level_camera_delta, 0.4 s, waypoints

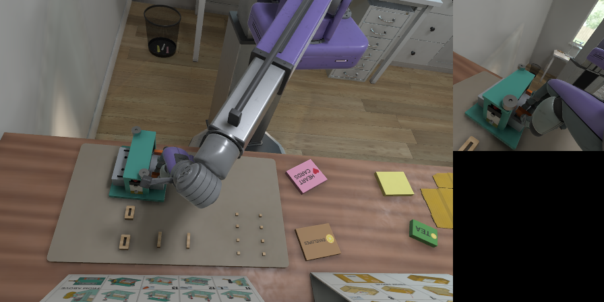R -46 678 393, -31 95 5, -7 -7 99, 4, tips 14 39 122, 23 58 122, 7 57 123, -8 28 65, -17 31 57. Base. Camera 766, 14 81 58, 98 -18 0

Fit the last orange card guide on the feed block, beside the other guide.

R496502500497503500496t501521490i498489496m498486493r500500499l500500501 B500500500
